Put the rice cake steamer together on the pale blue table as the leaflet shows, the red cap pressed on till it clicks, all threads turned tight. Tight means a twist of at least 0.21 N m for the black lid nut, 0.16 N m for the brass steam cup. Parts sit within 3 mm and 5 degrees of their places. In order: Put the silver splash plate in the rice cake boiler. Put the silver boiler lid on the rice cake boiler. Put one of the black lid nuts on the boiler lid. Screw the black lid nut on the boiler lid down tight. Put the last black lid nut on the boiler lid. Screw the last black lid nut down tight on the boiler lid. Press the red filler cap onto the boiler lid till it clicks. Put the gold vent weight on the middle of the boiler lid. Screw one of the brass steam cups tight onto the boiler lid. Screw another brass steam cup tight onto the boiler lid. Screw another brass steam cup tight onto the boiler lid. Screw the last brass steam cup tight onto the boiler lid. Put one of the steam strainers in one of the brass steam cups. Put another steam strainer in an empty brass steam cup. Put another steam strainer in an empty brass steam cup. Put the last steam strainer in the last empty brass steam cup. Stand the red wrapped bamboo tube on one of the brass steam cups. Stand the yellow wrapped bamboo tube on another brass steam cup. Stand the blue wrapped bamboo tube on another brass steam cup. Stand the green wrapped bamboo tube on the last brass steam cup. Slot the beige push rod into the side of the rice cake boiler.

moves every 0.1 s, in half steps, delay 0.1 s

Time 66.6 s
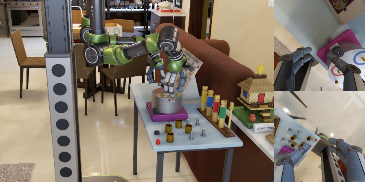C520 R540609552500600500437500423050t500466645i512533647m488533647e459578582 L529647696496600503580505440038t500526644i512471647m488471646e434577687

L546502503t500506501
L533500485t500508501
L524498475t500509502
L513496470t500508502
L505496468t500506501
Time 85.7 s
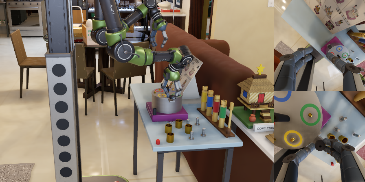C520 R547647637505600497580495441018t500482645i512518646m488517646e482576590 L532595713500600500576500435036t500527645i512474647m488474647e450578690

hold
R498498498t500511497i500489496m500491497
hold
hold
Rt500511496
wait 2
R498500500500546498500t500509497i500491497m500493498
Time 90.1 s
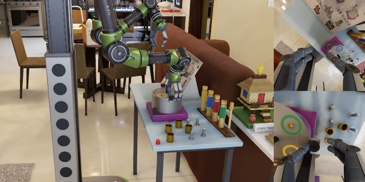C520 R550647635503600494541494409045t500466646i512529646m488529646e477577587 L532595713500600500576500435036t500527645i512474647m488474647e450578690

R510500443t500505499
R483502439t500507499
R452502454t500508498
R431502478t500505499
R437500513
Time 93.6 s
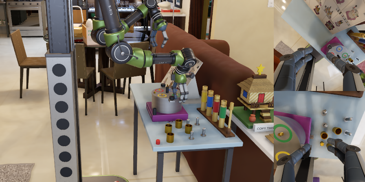C520 R555647628504600495539494408043t500468646i512529646m488529647e479576587 L532595713500600500576500435036t500527645i512474647m488474647e450578690

R437500515
R457498542t500496501
R490496553t500496501
R517498551t500496501
R539498534t500496500
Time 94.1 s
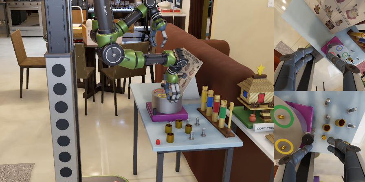C520 R545647630503600494540493409039t500473645i512529646m488529646e472578585 L531594713500600500576500435036t500527645i512474647m488474647e450578690

R555498514
R553500486t500501500
R538500461t500503500
R510502445t500505500
R482502441t500507499
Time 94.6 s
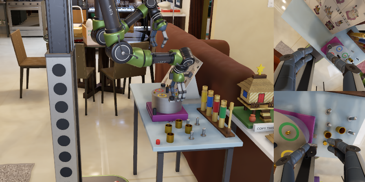C520 R555647632503600495540494409047t500464646i512529646m488529646e480576587 L532595713500600500576500435036t500527645i512474647m488474647e450578690

R454502455t500508499
R431502478t500506499
R438498511t500499500
R456498538t500496501
R488498555t500496501
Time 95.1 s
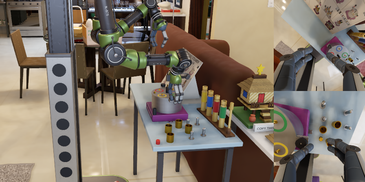C520 R546647627503600495540494408037t500475645i512529646m488529646e471578584 L531594712500600500576500435036t500527645i512474647m488474647e450578690

R512500556t500495501
R520498541t500495501
hold
Rt500498500
Rt500500499
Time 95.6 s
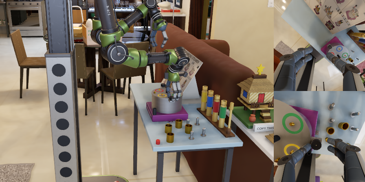C520 R548647636503600494540493409042t500469646i512529646m488529646e476577587 L532595713500600500576500435036t500527645i512474647m488474647e450578690

Rt500501500
hold
R498500500
hold
R500502500
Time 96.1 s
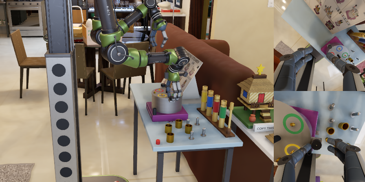C520 R547647636503600494540494409042t500470646i512529646m488529646e475577587 L532595713500600500576500435036t500527645i512474647m488474647e450578690

hold
hold
hold
R519498495
R538496487
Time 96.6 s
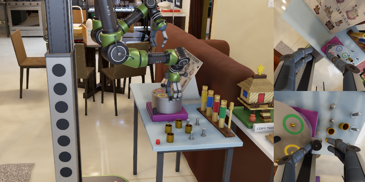C520 R548647635503600494540494409042t500470646i512529646m488529646e476577587 L532595713500600500576500435036t500527645i512474647m488474647e450578690

R547498473
R538500459
R519502452t500505499
R501502454t500507499
R482502461t500508498
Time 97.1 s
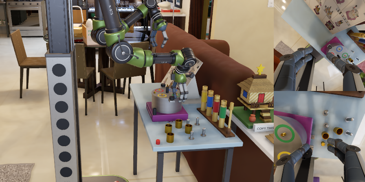C520 R555647629503600495539494408044t500467646i512529646m488529646e480576587 L532595713500600500576500435036t500527645i512474647m488474647e450578690

R472500470t500506499
R463500478
R465498489
R466500499t500498500
R471500508t500497501
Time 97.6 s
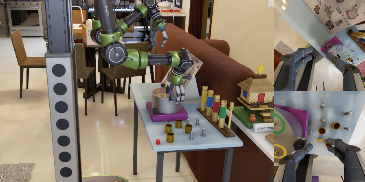C520 R550647625503600495540494409038t500474645i512529646m488529646e475577585 L531594713500600500576500435036t500527645i512474647m488474647e450578690

R474500514t500496501
R477498521t500495501
R484496526t500496501
R490496529
R500496530t500496500
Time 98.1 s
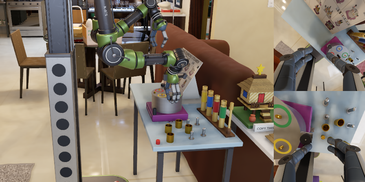C520 R545647629503600494540494409041t500471646i512529646m488529646e471578584 L532594713500600500576500435036t500527645i512474647m488474647e450578690

R508498529t500497500
R515498524t500498500
R519498521
R522498513t500501500
R525498508
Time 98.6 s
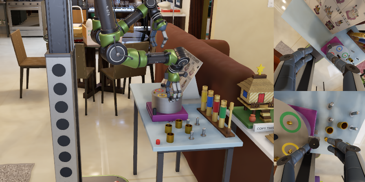C520 R547647634503600494540494409045t500467646i512529646m488529647e474577586 L532595713500600500576500435036t500527645i512474647m488474647e450578690

R528498500t500503499
R527500494
R524500487t500504499
R519500479t500505500
R514500472t500506500
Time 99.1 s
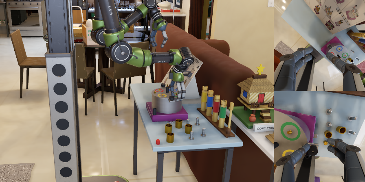C520 R554647634503600494540494409045t500467646i512529646m488529646e480576588 L532595713500600500576500435036t500527645i512474647m488474647e450578690

R509502467t500506500
R499502465t500507499
R491502462
R479502465t500507499
R472502470
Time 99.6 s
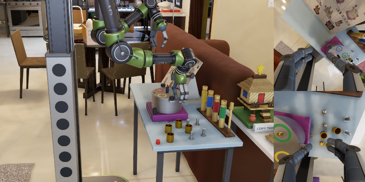C520 R555647627503600495540494408037t500474645i512529646m488529646e479577586 L532595713500600500576500435036t500527645i512474647m488474647e450578690

R467502479t500499500
R467500489t500498500
R468500499t500497500
R469498507t500497500
R465498517t500496501
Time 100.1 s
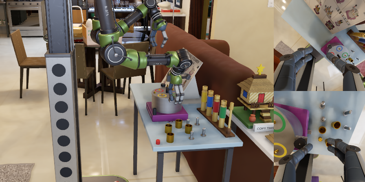C520 R548647625503600494540494409037t500474644i512529646m488529647e473578584 L532595713500600500576500435036t500527645i512474647m488474647e450578690

R462498525t500495501
R472496536
R488496543t500499500
R510496542
R525498536500496500500
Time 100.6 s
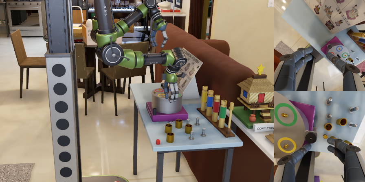C520 R544647632503600494540493409042t500470645i512529646m488529646e470578584 L532595713500600500576500435036t500527645i512474647m488474647e450578690

R523500524502478502500
R512502514502454502500
R501502508504438503500
R493502507504430503500
R493500507504428503500
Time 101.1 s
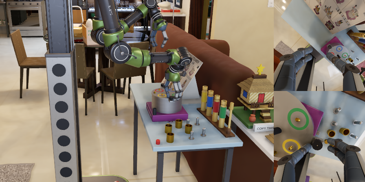C520 R547648636503600496566495425042t500470645i512529646m488529646e480576589 L532595713500600500576500435036t500527645i512474647m488474647e450578690

R493500505502432502500
R495500503502450502500
hold
hold
hold
